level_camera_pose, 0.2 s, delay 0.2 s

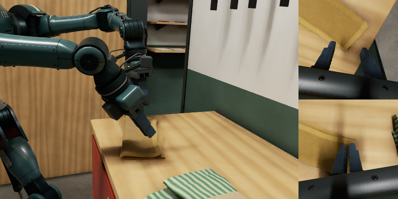R 7 234 576, 55 81 22, 52 -13 -84, 7. L -16 228 807, 16 99 -6, -37 12 92, 50. Camera 1186, 1 27 96, 100 -4 0
R502558394555581522552487416007 L496557452516599494463512592050

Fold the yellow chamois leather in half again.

R503560394562574525537500407010 L496559451511599496488505599050
